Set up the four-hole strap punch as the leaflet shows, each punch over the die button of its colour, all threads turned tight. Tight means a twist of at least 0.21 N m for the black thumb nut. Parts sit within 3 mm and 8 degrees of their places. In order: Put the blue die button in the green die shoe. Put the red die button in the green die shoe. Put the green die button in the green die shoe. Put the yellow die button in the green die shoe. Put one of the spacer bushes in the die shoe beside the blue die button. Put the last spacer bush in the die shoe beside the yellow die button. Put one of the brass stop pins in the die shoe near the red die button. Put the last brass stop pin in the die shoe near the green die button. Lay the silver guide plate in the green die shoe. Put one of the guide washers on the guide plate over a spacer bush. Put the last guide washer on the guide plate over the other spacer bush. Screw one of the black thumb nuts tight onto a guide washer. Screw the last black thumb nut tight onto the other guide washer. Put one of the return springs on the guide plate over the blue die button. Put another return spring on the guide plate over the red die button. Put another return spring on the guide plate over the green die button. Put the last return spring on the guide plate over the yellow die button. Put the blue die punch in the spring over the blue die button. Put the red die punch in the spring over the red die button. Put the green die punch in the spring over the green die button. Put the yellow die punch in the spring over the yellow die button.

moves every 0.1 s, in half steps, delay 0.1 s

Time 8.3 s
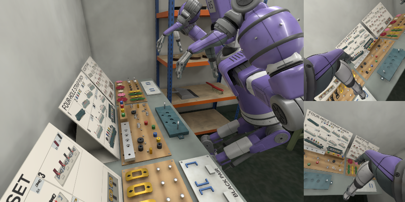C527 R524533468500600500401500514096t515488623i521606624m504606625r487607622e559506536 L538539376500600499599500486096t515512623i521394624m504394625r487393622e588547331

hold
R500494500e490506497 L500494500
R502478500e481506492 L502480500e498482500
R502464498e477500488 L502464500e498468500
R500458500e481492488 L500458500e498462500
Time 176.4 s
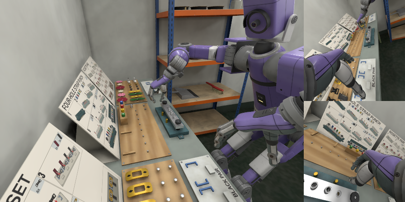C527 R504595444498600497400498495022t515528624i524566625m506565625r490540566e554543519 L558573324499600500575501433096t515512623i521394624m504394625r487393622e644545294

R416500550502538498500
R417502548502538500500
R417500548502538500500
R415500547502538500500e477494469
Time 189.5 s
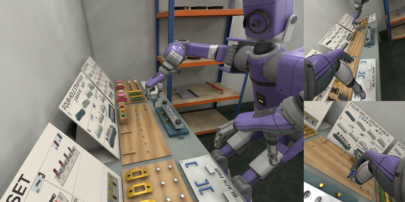C527 R504588429499600500403500477011t515533624i524559626m506559626r489543556e546537509 L558573324500600500575500433096t515512623i521394624m504394625r487393622e644545294

R586502447e475488453
R573504455
R551508471
R530510483
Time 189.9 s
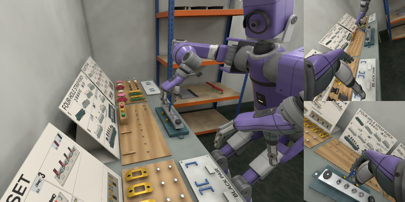C527 R522588418500600500403500477011t515533624i524559626m506559626r489543556e541535499 L558573324500600500575500433096t515512623i521394624m504394625r487393622e644545294

hold
hold
hold
R502500500
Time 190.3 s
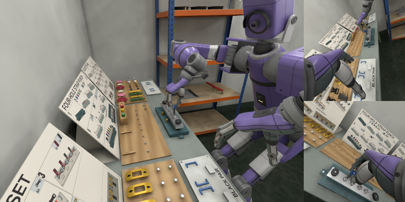C527 R526590416500600500403500477011t515533624i524559626m506559626r489543556e540535497 L558573324499600500575501433096t515512623i521394624m504394625r487393622e644545294

R502504500
R502514500
R500524500
R500530500
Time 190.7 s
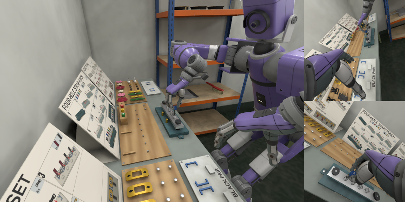C527 R526592416500600500403500477011t515533624i524559626m506559626r489543556e540536497 L558573324499600500575501433096t515512623i521394624m504394625r487393622e644545294

R500532502
R500530502
R500526500
R500514500
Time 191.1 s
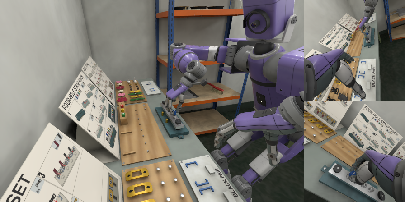C527 R526598416500600500403500477011t515533624i524559626m506559626r489543556e539540496 L558573324499600500575501433096t515512623i521394624m504394625r487393622e644545294

R500504500
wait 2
Rt501506498i499497499m500497499
Rt499500500i500499500m500499500
Rt500499500i500501500m500501500
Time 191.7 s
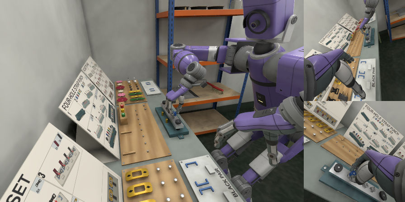C527 R526599416500600500403500477012t515532624i524559626m506559626r489543556e539541496 L558573324499600500575501433096t515512623i521394624m504394625r487393622e644545294

Rt500499500i500502500m500502500
Rt500498500i500503500m500503500
Rt500498500i500503500m500503500
Rt500495500i500506500m500506500r500499504
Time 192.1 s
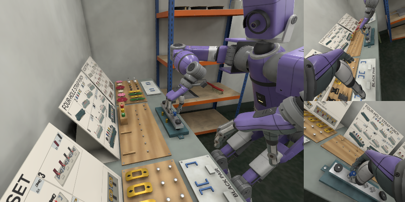C527 R526599416500600500403500477017t514530625i524561626m506562626r489543556e539541496 L558573324499600500575501433096t515512623i521394624m504394625r487393622e644545294

Rt501498500r501499505
Rr500500506
Ri500501500m500501500r500499506
R500492500r500499505
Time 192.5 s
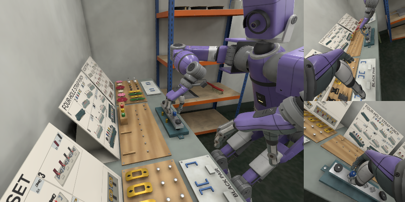C527 R526599416500600500403500477025t515527625i524567626m506567626r490542561e539541496 L558573324499600500575501433096t515512623i521394624m504394625r487393622e644545294

R500474500
R485464506t500499500
R460462518r500499501
R432472531
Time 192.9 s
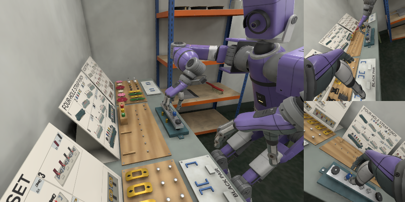C527 R524594417500600500403500477025t515527625i524567626m506567626r490541565e540539497 L558573324499600500575501433096t515512623i521394624m504394625r487393622e644545294

R413488539
R403496544e520496538
R405500544
R405500544
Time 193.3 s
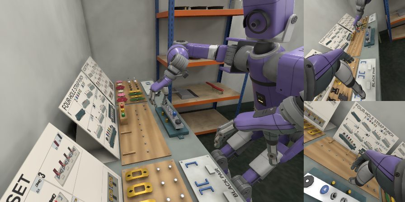C527 R505591426501600500403501477025t515526625i524567626m506567626r490540566e544537505 L558573324499600500575501433096t515512623i521394624m504394625r487393622e644545294

R403502544
R403500544
R403500544
R403500544
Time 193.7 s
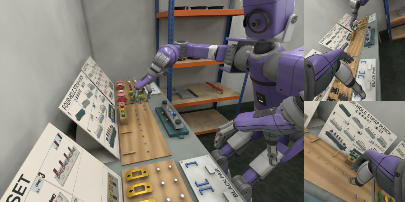C527 R484591436501600500403501477025t515526625i524567626m506567626r490540566e545538507 L558573324499600500575501433096t515512623i521394624m504394625r487393622e644545294

R405500542
R405500542
R413500539
R428504533
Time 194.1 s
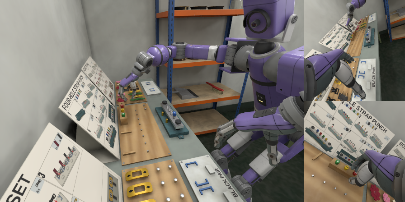C527 R464591445501600500403501477025t515526625i524567626m506567626r490540566e543539503 L558573324499600500575501433096t515512623i521394624m504394625r487393622e644545294

R449510523
R470510513
R487504505
hold
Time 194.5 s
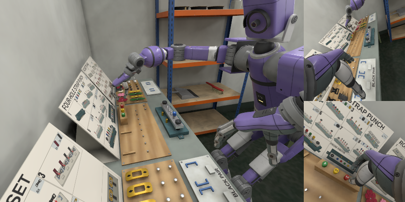C527 R454593450501600500403501477025t515526625i524567626m506567626r490540566e540541498 L558573324499600500575501433096t515512623i521394624m504394625r487393622e644545294

hold
R500514496
R501530494
R500546496
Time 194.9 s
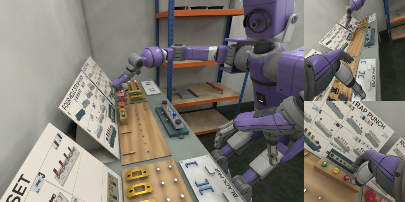C527 R454595449500600500403500477025t515526625i524567626m506567626r490540566e540542497 L558573324499600500575501433096t515512623i521394624m504394625r487393622e644545294

R500550498t500504500i499496500m500496500e498514496
R502544500t500506500i499493500m500494500
R500526500t500506500m500494500
R500514500t500506499i500493499m500494499
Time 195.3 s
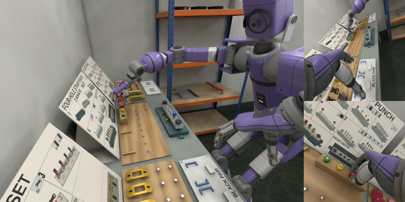C527 R454604449500600500403500477017t515530625i523562626m506563626r490540566e540545497 L558573324499600500575501433096t515512623i521394624m504394625r487393622e644545294

Rt500503499i500493499m500494499
R500502500t500502499i500498499m500498499
Rt501507498i499498499m500497498r500500499
Rt501513497i499497499m500496498r500500497
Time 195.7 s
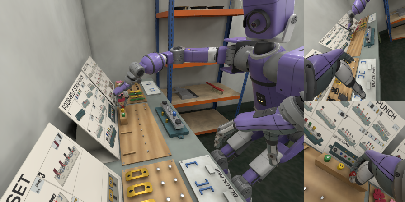C527 R454605449500600500403500477013t515531625i524558625m506559626r490540566e540546496 L558573324499600500575501433096t515512623i521394624m504394625r487393622e644545294

R500498500t501514496i499495498m500495498
R500482500r500500497
R500462500t501511497i499494498r500500497
R506434499m499494497
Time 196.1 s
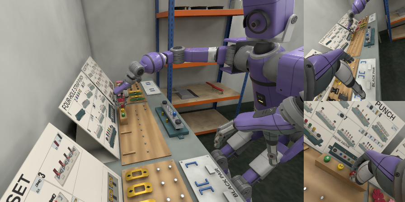C527 R454603449500600500403500477011t515533624i524559625m506560626r490540562e540545497 L558573324500600500575501433096t515512623i521394624m504394625r487393622e644545294

R519422494r500501497
R548438483
R579464472r500501497
R598486466
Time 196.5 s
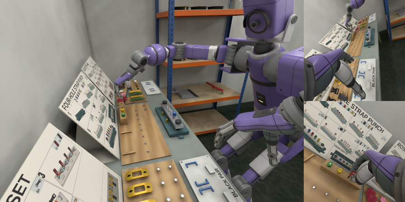C527 R461589446500600500403500477011t515533624i524559625m506560625r490541559e541539501 L558573324499600500575501433096t515512623i521394624m504394625r487393622e644545294

R604496465
R604500467r500501498
R606500465e516490524
R604502465e510492515
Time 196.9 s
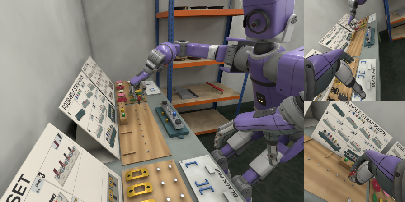C527 R484588439499600500403499477011t515533624i524559625m506559625r490542557e546537509 L558573324500600500575501433096t515512623i521394624m504394625r487393622e644545294

R602502465e504494504
R602502465e500496500
R604500465e495496491
R598500466e490494483
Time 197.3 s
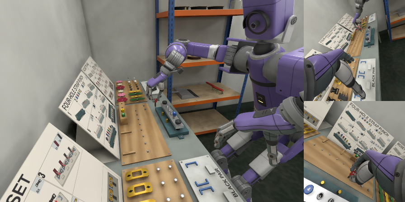C527 R503588432500600500403500477011t515533624i524559625m506559625r490542556e548536511 L558573324500600500575500433096t515512623i521394624m504394625r487393622e644546294

R590502467e486494478
R569506475e486496476
R544510485
R521510492
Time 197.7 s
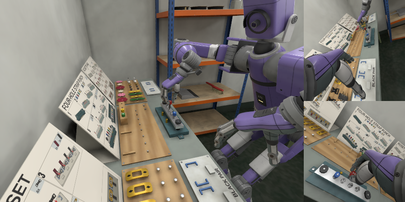C527 R523589425500600500403500477011t515533624i524559625m506559625r490542556e545535507 L558573324499600500575501433096t515512623i521394624m504394625r487393622e644545294

R506504497
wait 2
R500500500
R502504500
R502514500
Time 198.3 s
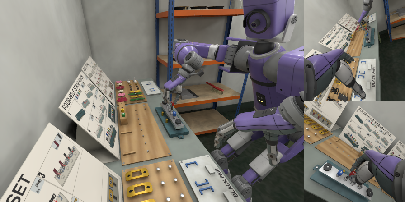C527 R524589424500600500403500477011t515533624i524559625m506559625r490542556e544535506 L558573324499600500575501433096t515512623i521394624m504394625r487393622e644545294

R500524500m500495498r500501500
R498530500
R500530500
R500530500
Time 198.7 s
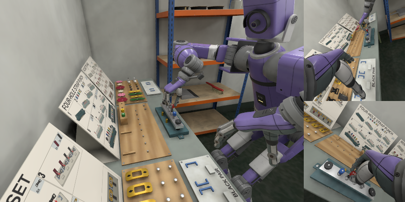C527 R524594424500600500403500477011t515533624i524559625m506560625r490543556e544538505 L558573324499600500575501433096t515512623i521394624m504394625r487393622e644545294

R500526500
R500514500
hold
hold
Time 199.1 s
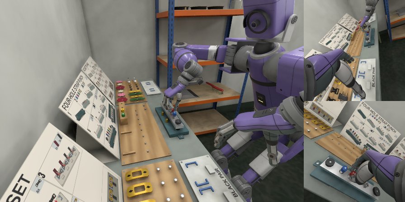C527 R524599424500600500403500477011t515533624i524559625m506560625r490543556e544541505 L558573324499600500575501433096t515512623i521394624m504394625r487393622e644545294

Rt501509498i499496499m500496499
R500500500t500503499i500498499m500499499
Rt500499500i500501500m500501500
Rt500499500i500501500
Rt500498500i500502500m500502500
